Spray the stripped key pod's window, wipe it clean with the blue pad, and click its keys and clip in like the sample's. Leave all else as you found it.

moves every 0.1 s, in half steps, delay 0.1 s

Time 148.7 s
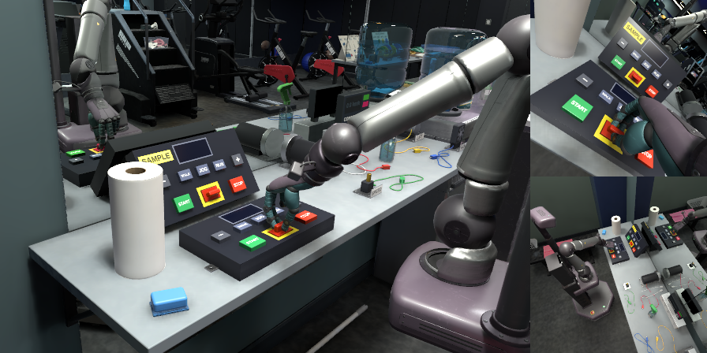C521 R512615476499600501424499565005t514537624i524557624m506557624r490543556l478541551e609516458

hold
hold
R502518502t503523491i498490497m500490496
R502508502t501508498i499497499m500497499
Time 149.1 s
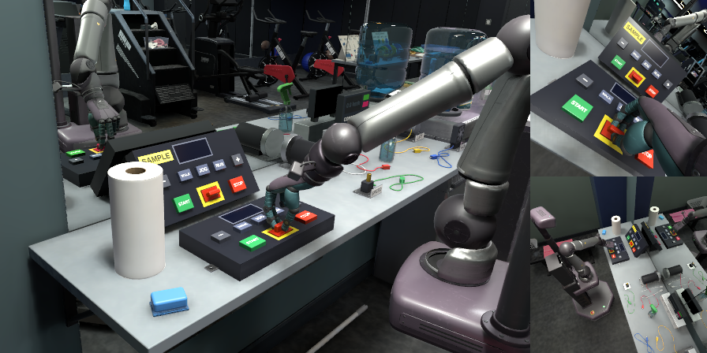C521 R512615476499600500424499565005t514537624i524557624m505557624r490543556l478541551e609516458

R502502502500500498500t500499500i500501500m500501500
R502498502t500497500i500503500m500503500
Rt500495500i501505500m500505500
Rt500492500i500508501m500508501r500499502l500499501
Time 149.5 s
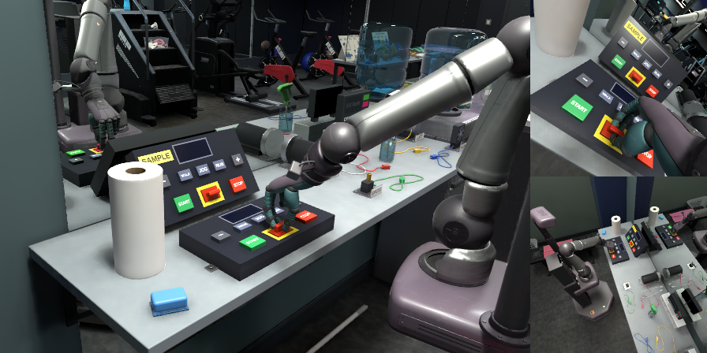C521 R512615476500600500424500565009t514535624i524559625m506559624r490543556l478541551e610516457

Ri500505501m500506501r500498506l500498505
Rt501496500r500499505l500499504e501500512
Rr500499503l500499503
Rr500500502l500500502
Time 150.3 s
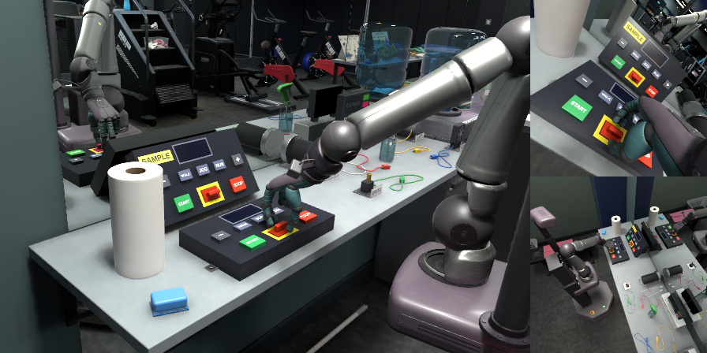C521 R512614476500600500424500565038t515521624i524574626m507574625r490541564l478539557e611516460

R499392438l500500502
R498392416500500502500r500499501e537504507
R499398410r500499501e522502520
R500416424e510500523
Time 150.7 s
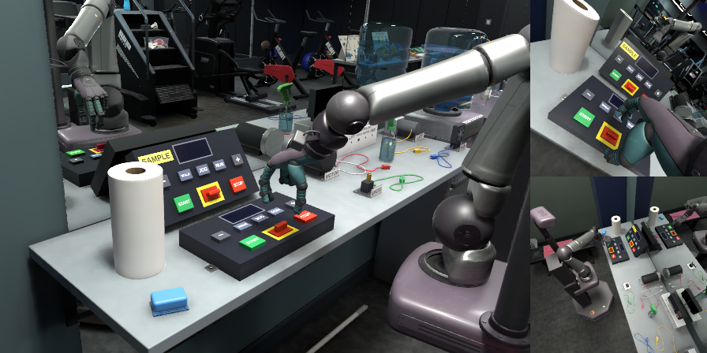C521 R512597466499600501424499565060t515509624i524584626m506585625r490541565l478539559e618517459

R500436444
R499462466
hold
hold
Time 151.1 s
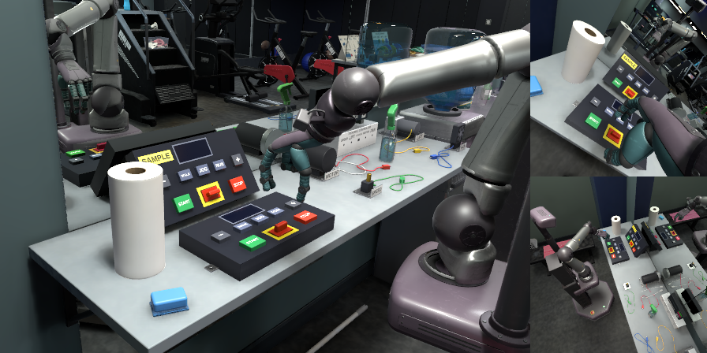C521 R511587457499600501424499565060t515509624i524584626m506585625r490540566l478539560e619517462

R502498500
hold
hold
hold
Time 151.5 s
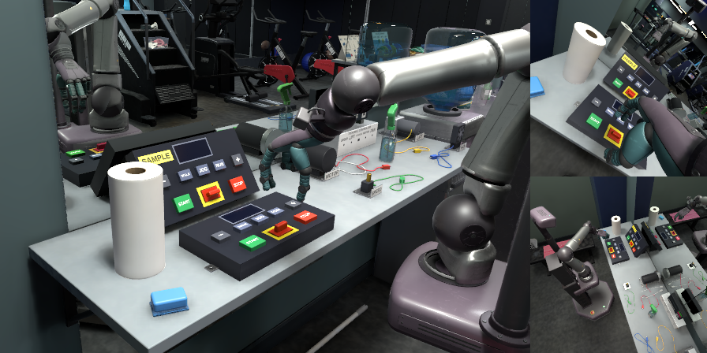C521 R511587456499600501424499565060t515509624i524584626m506585625r490540566l478539560e619517462

hold
hold
hold
hold
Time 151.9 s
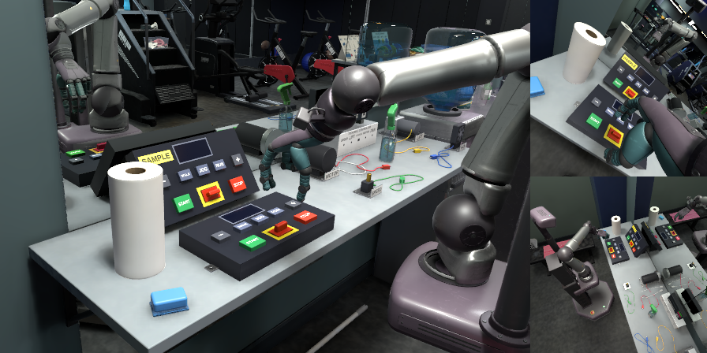C521 R511587456499600501424499565060t515509624i524584626m506585625r490540566l478539560e619517462

done
